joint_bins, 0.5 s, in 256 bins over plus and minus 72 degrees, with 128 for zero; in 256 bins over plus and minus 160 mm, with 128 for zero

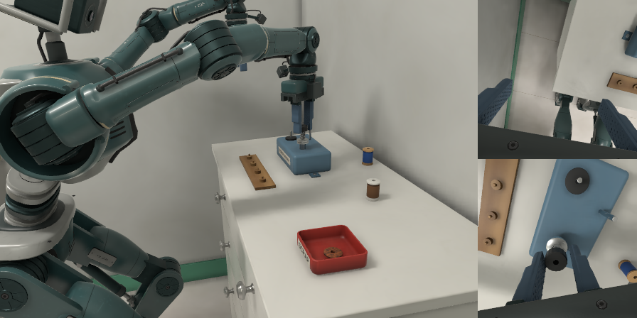R joints 112 1 -117 49 -56 88 101, 574 -31 113, -1 -1 -100, 86 51 -1, 31. L joints 133 43 -114 80 -61 103 -146, 482 280 245, 0 0 -100, 0 -100 0, 110. Torso joints 243. Base. Camera 259 -879 371, 16 92 -35, 98 -19 -7

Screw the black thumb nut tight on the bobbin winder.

123 130 140 128 116 133 25 73 128 128 128 128 128 128 128 255 128 128 128 128
